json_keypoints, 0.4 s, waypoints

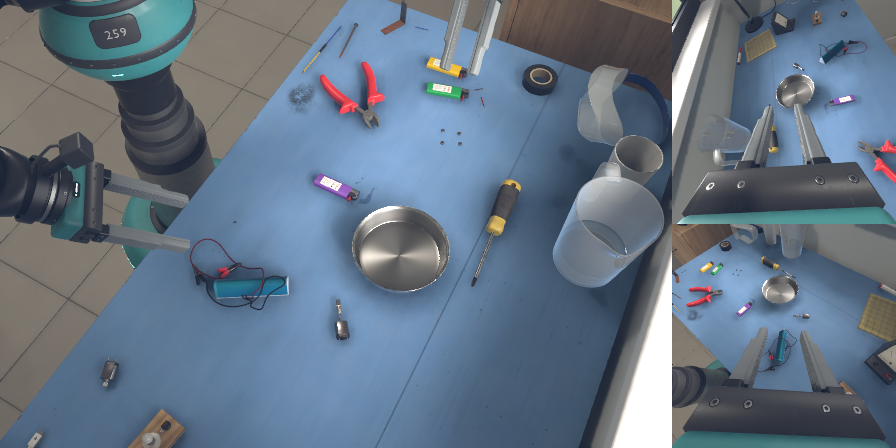R 426 35 250, 5 74 -67, 98 -15 -10, 48. L 290 451 258, 65 -45 -62, -71 -66 -27, 30. Camera 844 114 885, -49 14 -86, 28 96 -1
{"right": {"points": [420.1, -54.2, 330.3, 392.7, 40.3, 253.7, 459.6, 29.9, 247.1]}, "left": {"points": [211.9, 504.1, 331.9, 271.8, 434.1, 251.0, 307.3, 467.0, 264.3]}}

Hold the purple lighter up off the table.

{"right": {"points": [307.9, 54.4, 265.3, 312.4, 150.1, 185.4, 373.2, 119.9, 181.6]}, "left": {"points": [173.4, 472.4, 285.6, 238.8, 420.5, 195.8, 274.8, 440.5, 224.5]}}
